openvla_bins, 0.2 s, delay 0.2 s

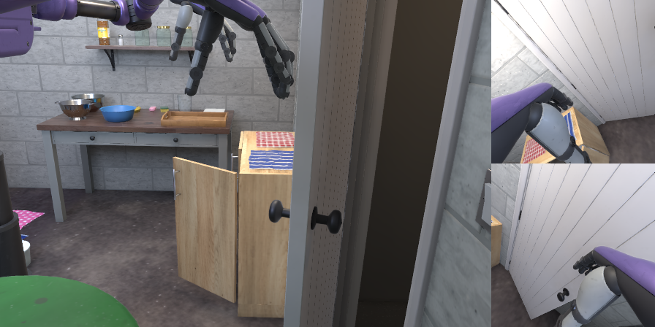R -21 -174 878, -2 95 32, 100 -1 7, 168, tips 26 -18 216, 37 182 218, 7 183 219, -22 184 213, -49 181 180. L -158 -390 1400, -2 95 33, -100 1 -7, 168, tips 26 18 216, 37 -182 218, 7 -183 219, -22 -184 213, -49 -181 180. Camera 1419, 2 -95 -32

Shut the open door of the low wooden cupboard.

128 128 128 128 128 128 255 128 128 128 128 128 128 128 128 128 128 128 128 128 128 128 116 150 146 125 114 133 255 128 128 128 128 128 128 128 128 128 128 128 128 128 128 128
